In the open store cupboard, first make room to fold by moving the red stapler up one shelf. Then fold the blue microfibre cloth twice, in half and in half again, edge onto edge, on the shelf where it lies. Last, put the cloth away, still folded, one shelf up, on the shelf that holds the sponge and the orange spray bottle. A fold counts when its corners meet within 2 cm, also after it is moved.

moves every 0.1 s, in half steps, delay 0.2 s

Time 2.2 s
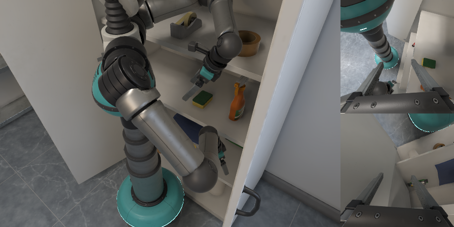C544 R543724399528595510460502592080e513635334 L510639420454583531541489591080e531574467

L484542473504528517500
L486540474504530517500
L486540474506530517500
L486542474506530517500
L485542476504530517500
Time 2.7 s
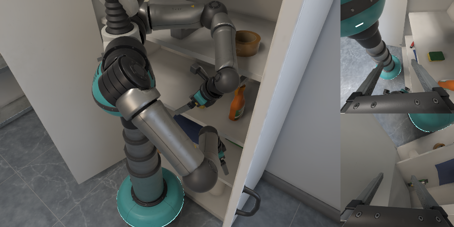C544 R543724399528595510460502592080e513635334 L506650413451573548566495575080e532587448

L489530482502522512500
L495512491
hold
hold
hold
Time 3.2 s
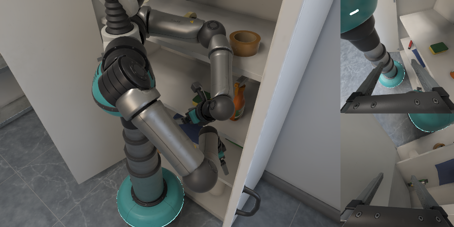C544 R543724399528595510460502592080e513635334 L504656409453567557577500564080e530594438

R500496500 L500496500e500488498
R500486500e500486500 L500486500e500478498
R500472500e500472500 L500474500e500470498
R500460500e500462500 L500462500e500462500
R500452500e500456498 L500452500e500456502
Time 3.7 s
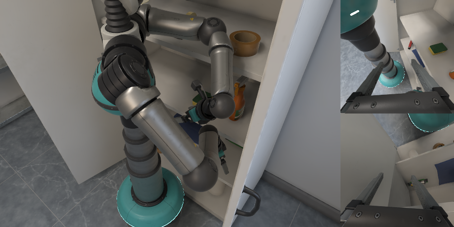C544 R543720399528595510460502592080e513632334 L504652409453567557577499564080e530590438

R500450500e503454496 L500448500e502454502
R500456500e502458498 L500454500e500456500
R500460500e500462500 L500460500e500460500
R500464500e498462502 L500464500e500464500
R500462500e500460502 L500462500e500462500
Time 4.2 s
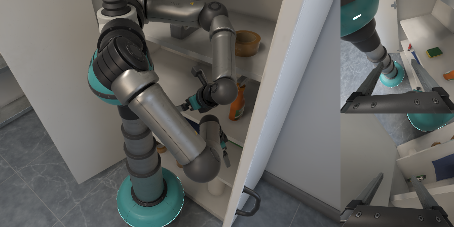C544 R543708399528595510460502592080e514620334 L504640409453568557577499564080e530577438

R500458500e500458500 L500458500e500458500
R500458500e500458500 L500458500e500458500
R500458500e500458500 L500458500e500458500
R500460500e500460500 L500460500e500460500
R500464500e500462502 L500464500e500462500
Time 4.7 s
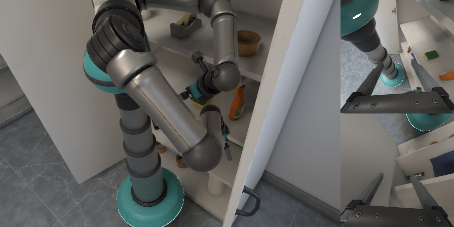C544 R543697399528595510460502592080e513609334 L504628409453567557577499564080e530566438

R500472500e499464504 L500472500e498466498
R500486502e499478504 L500486500e498480498
hold
hold
hold
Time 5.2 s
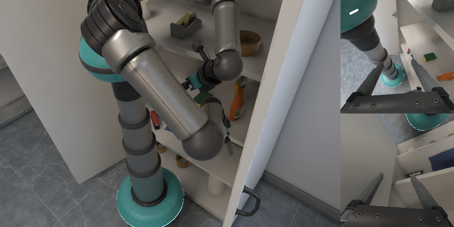C544 R543691399528595510460502592080e513602334 L504623409453567557577500564080e530559438

hold
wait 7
L500500498498500498500
L499504494495498495500
L500512484488494488500e504508517
L503518470479490481500e504518525
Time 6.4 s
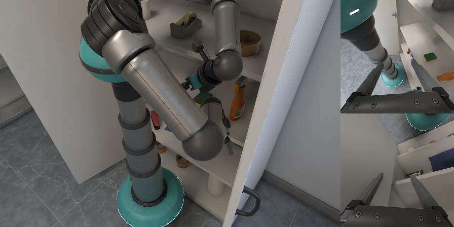C544 R543691399528595510460502592080e513602334 L504623408454569556577499564080e530559438

L503520454469484475500e505518533
L506516434458476471500e505524537
L513504415448468468500e503530545
L523482400438460468500e502528553
L533454390428454471500e499530559
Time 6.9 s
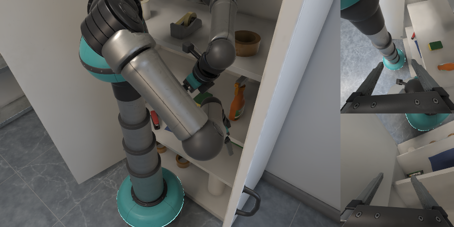C544 R543691399528595510460502592080e513601334 L506627393468592520563505577080e531565447

L542428397425448475500e496534566
L553422429432444480500e490540567
L564444477446442486500e482546580
L567468514459440490500e474550581
L558476531467444493500
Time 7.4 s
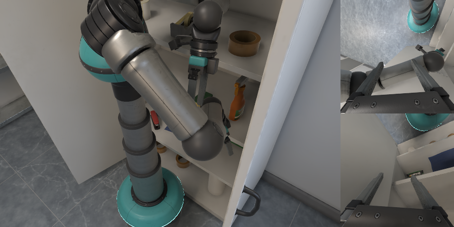C544 R543691399528595510460502592080e513601334 L519612372499588452527546584080e529575466

L548476533470450496500
L540476532474458496500
L528480529478468497500
L519486521484480498500
L510492512492490499500
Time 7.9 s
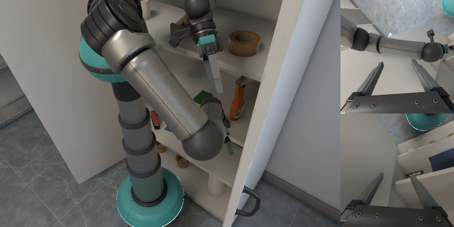C544 R543691399528595510460502592080e513601334 L530606380526573437496567574080e521584482

L504498503498496500500
L500500500
hold
hold
L505500491508506489500
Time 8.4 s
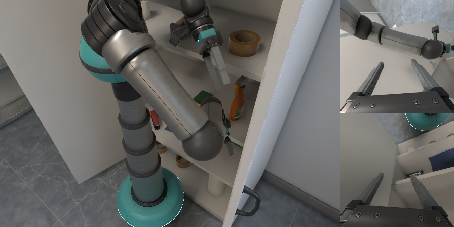C544 R543691399528595510460502592080e513601334 L532604382532569435491571570080e519586485

L513500480515512480500
L516498476520514477500e530466462
L513498478520514477500e528464462
L515498480520514477500
L515498478520514477500
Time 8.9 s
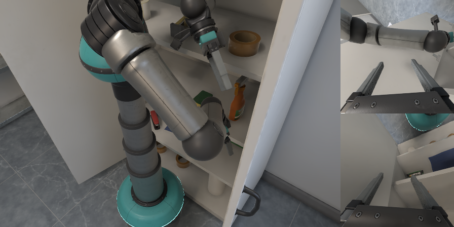C544 R543691399528595510460502592080e513601334 L535604378537572441509561579080e525580477

L513498478520514477500
L513498478518514476500
L515496478518514476500
L513496480517512478500
L508498489512508486500
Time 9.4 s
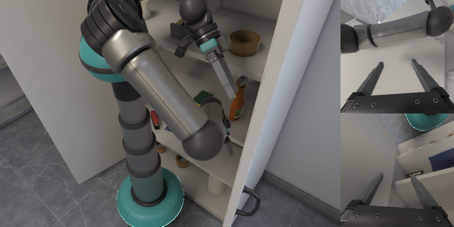C544 R543691399528595510460502592080e513601334 L540603372546573448532540586080e530572466

L503500496
hold
hold
hold
Le492532497
L500498500498500500500e483564493
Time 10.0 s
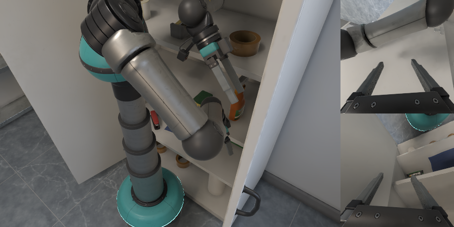C544 R543691399528595510460502592080e513601334 L541602370548572451538533586080e531570463

Le476576486
L502498500e469578479
Le465572475
L502500500e464566472
L502500498500498498500e460564468
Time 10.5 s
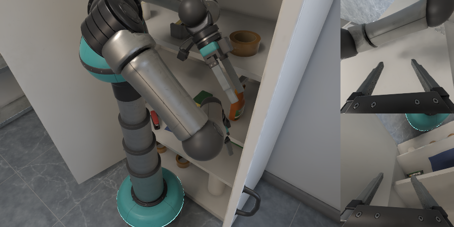C544 R543691399528595510460502592080e513601334 L541602370548572450538534586080e524589459

L502498500e457560465
L502498500e455554465
Le451550462
L502500500e448546458
L502498500498498500500e450540458
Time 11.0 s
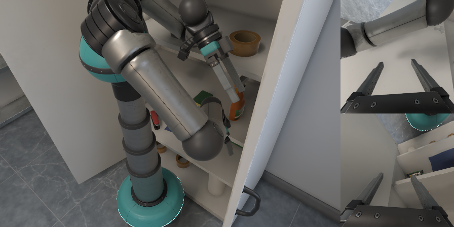C544 R543691399528595510460502592080e513601334 L541602370548572451538534586080e511605449

Le468524473
L500500500
hold
hold
hold
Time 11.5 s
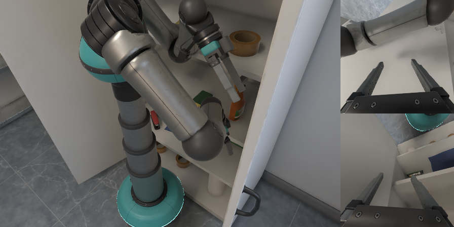C544 R543691399528595510460502592080e513602334 L541602370548572450537535586080e504610443

hold
R500504500 L500504500
R500510500e500510500 L500510500e498510500
R498518500e500518498 L500518500e500518498
R498524500e500524498 L500524500e500524498
R502528500e500530498 L500528500e500530498
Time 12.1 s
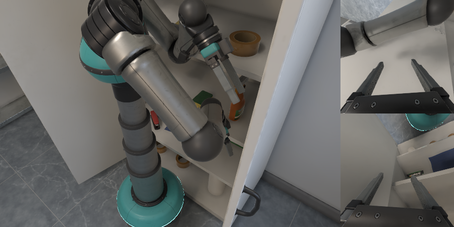C544 R542693399528595510460502592080e513604334 L540605370548572450537534586080e504612444

R502534500e500536500 L500536500e500536498
R500542500e498540500 L500542500e500540500
R498548500e498544502 L500548500e497542504
R500550500e497544504 L500550500e497544506
R500546500e500542502 L500546500e497542504
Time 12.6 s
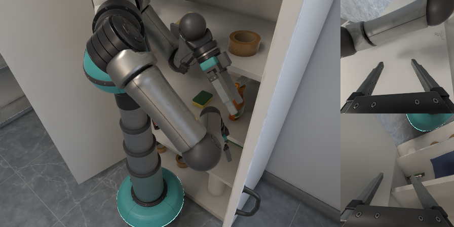C544 R543704399528595510460502592080e513614335 L541616370548572450537534586080e504623444

R500540500e500540500 L500540500e500540500
R500538500e500540498 L500538500e500540498
R500542500e500542500 L500542500e500542500
R500544500e500542500 L500542500e500542500
R500540500e500540498 L500540500e500540498
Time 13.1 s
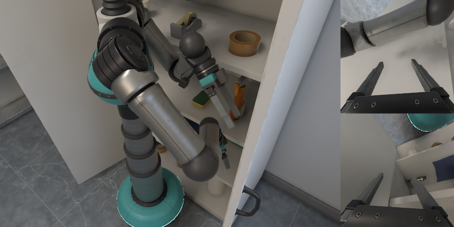C544 R543716399528595510460502592080e513626335 L541628370548572450537535586080e503634445

R500538500e500540498 L500538500e500540498
R500540500e500542500 L500542500e500540500
R500540500e500540500 L500540500e500540500
R500540500e500540500 L500538500e500538498
R500542500e500540500 L500540500e500540500
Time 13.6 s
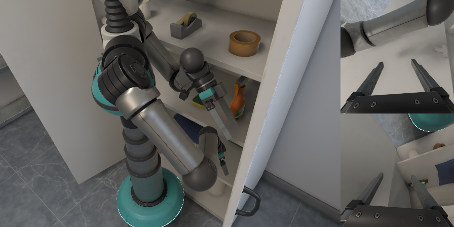C544 R543727399528595510460502592080e513637335 L541639370548572450537534586080e503646444

R500542500e500540500 L500542500e500540500
R500538500e500540498 L500540500e500540500
R500536500e500540498 L500538500e502538498
R500542500e500542500 L500540500e500540500
R500542500e500540500 L500540500e500540500
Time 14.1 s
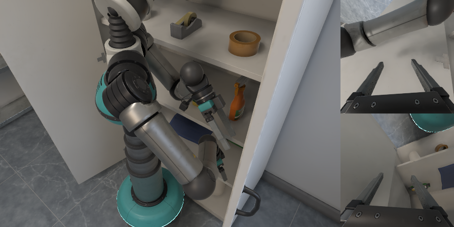C544 R543738399528595510460502592080e513648335 L541650370548572450537534586080e503657444

R500540500e500540500 L500540500e500540500
R500538500e500538498 L500538500e500540498
R500540500e500540500 L500542500e500540500
R500540500e500540500 L500540500e500540500
R500540500e500540500 L500542502e500540500
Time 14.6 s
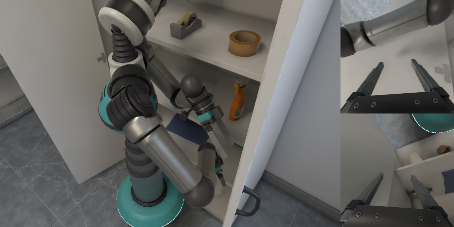C544 R543750399528595510460502592080e513660335 L541662370548572450537535586080e503668444

R500542500e500542500 L500542500e500540500
R500542500e500542500 L500542500e500540500
R500538500e500540498 L500538500e502538498
R500540500e500540498 L500540500e500540498
R500540500e500540500 L500540500e500540498
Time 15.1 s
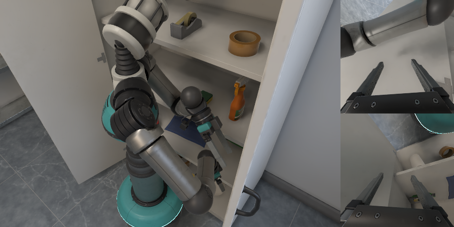C544 R543761399528595510460502592080e513671335 L541673370548572450537534586080e503680445

R500540500e500540500 L500540500e500540498
R500540500e500540500 L500540500e500540498
R500542500e500542500 L500542500e500540500
R500540500e500540500 L500540500e500540500
R500540500e500540500 L500540500e500540500
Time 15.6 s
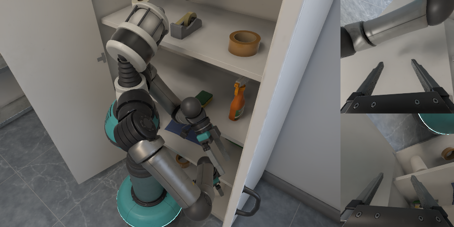C544 R543773399528595510460502592080e513682335 L541684370548572450537535586080e503691444

R500540500e500540500 L500540500e500540498
R500536500e500540498 L500536500e503538496
R500530500e501536494 L500530500e505534493
R500524500e501528496 L500522500e505528495
R500516500e500518498 L500516500e502518498
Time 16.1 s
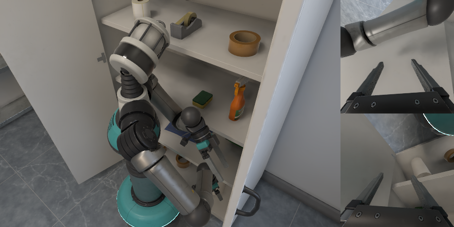C544 R543783399528595510460502592080e513693334 L541695370548572450537534586080e504702444

R500510500e500508500 L500510500e500510500
hold
R500502500
hold
hold
L502514516495490507500
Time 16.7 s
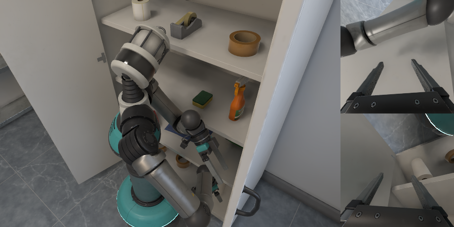C544 R543785399528595510460502592080e513696334 L541697370548572450537535586080e504704443

L503524531489480517500
L505526535489476521500
L503526535489476521500
L503526537487476520500
L503526535487476520500
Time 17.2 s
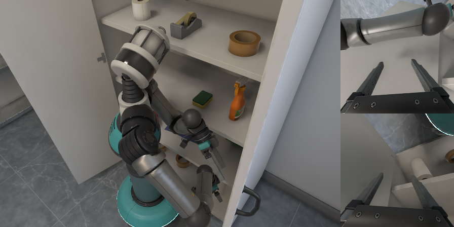C544 R543785399528595510460502592080e513696334 L541702377546575452517546587080e498709446

L503526535489478519500
L503528537489478517500
L500528538492476515500
L496530540494476515500
L493538545496474516500
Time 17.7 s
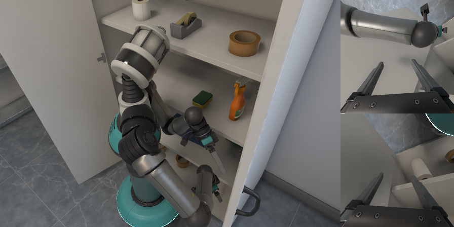C544 R543785399528595510460502592080e513696334 L541709387544577454489556582080e489715450

L492546555496472514500
L486552565500470512500
L481556572504468513500
L476560575506468511500
L474562577509468507500e434508547
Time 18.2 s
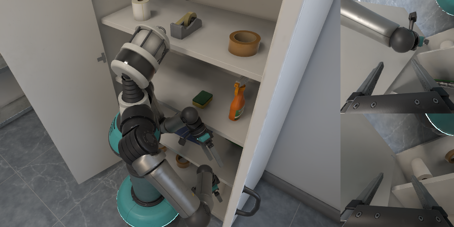C544 R543785399528595510460502592080e513696334 L538722404545582465460554574080e475720458

L472562577511468508500e434504547
L472564577511468508500
L472562577509470507500
L472562577509470507500
L470560576511468508500
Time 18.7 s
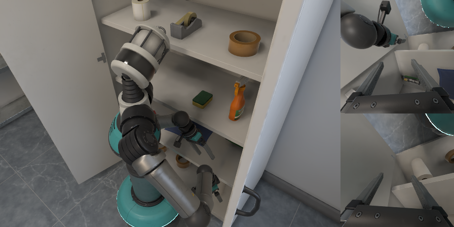C544 R543785399528595510460502592080e513696334 L530739425546588486436544563080e456720470

L468558576511468508500e447486526
L464552577511470508500e451484527
L458546579513470510500e452484521
L450540575513470510500e451482517
L446534577513470508500e451480515
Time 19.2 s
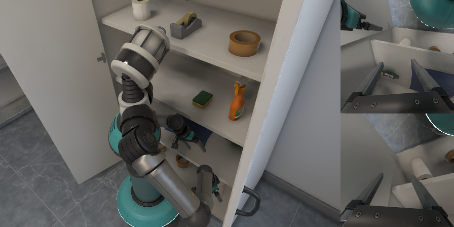C544 R543785399528595510460502592080e513696334 L520754447540591509417533544080e441716477

L442528578515472508500e451478515
L436522577517472511500e454474513
L434520577517472511500e455472514
L434520577517472511500e458474512
L431518579517472509500e460474510
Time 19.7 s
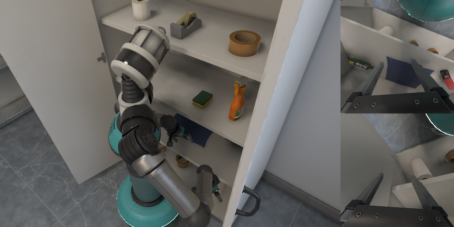C544 R543785399528595510461502592080e513696334 L503762468527591531405521523080e427709481

L432518577517470509500e462474508
L432518575515470510500e469474507
L432518577515472510500e473476506
L432518577517472511500e473478504
L432516575517472511500e477482503
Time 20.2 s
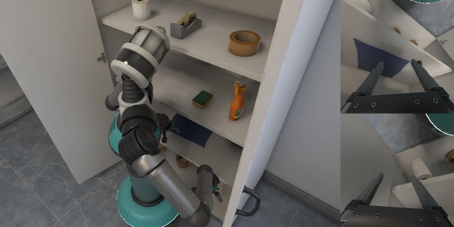C544 R543785399528595510460502592080e513696334 L483767492506586551401509496080e417702484

L430516574517472509500e482484501
L435516569515474508500e486486502
L461508541509484505500
L488502512
hold
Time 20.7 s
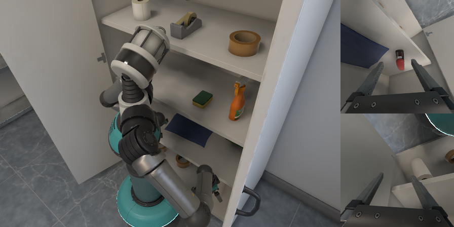C544 R543785399528595510460502592080e513696334 L468770507489579560403505477080e413697484

hold
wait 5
L494514525500498502500
L488528553499498504500
L486532565
L485530562500498502500e508492527
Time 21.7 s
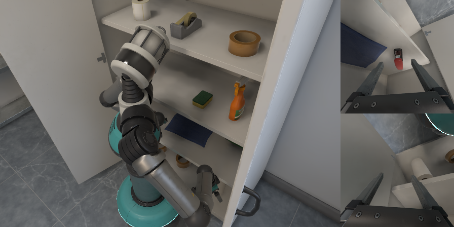C544 R543785399528595510460502592080e513696334 L467773513487579560403503476080e414697486

L485530562499498504500e512494528
L487528559e513496522
L493516535500500502500
L496506512
hold
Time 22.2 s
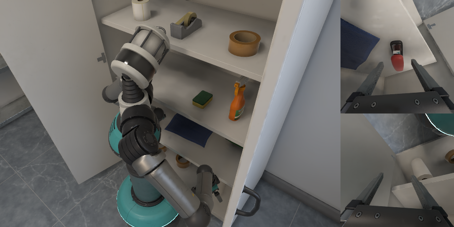C544 R543785399528595510460502592080e513696334 L463780528485579560403500475080e416696492

hold
hold
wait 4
L495516509502498500500
L491530521
L495530521
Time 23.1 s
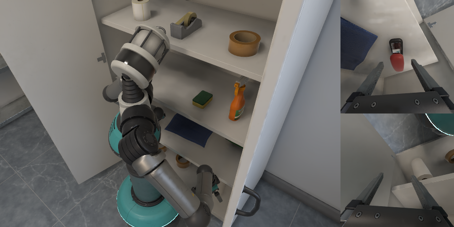C544 R543785399528595510460502592080e513696334 L463781529484579560403500475080e416696492

L497526518498498500500
L496526514496498499500
L498524514496500497500
L499514510
hold
